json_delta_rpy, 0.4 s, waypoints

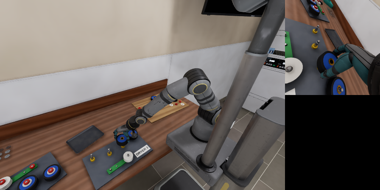R 322 402 905, 0 3 -100, 78 63 2, 66, tips 12 -1 105, 18 77 106, 3 77 105. Base. Camera -183 633 1540, 69 -51 -51, -58 -81 3

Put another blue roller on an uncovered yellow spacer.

{"arm": {"position": {"x": -0.6, "y": -0.7, "z": -30.6}, "grip": 0.64, "thumb": {"thumb_x": -0.4, "thumb_y": 13.2, "thumb_z": 1.5}, "index": {"index_x": -0.6, "index_y": -9.6, "index_z": 0.6}, "middle": {"middle_x": 0.6, "middle_y": -5.7, "middle_z": 0.2}}, "base": {"forward": -0.1, "left": 0.0, "turn_left": 0.0}}
